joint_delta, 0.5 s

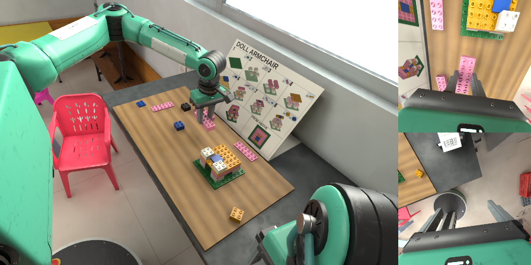R joints 114 69 -90 122 -71 104 -125, 443 -334 267, 0 0 -100, 0 -100 0, 110. L joints 97 44 -100 100 93 -84 -28, 601 223 100, 0 1 -100, -99 -12 -1, 31. Torso joints 605. Base. Camera 288 -346 642, 34 64 -69, 92 -39 8

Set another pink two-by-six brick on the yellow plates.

R499501499502498498500500 L506363522437522487593469 T502 B500500500
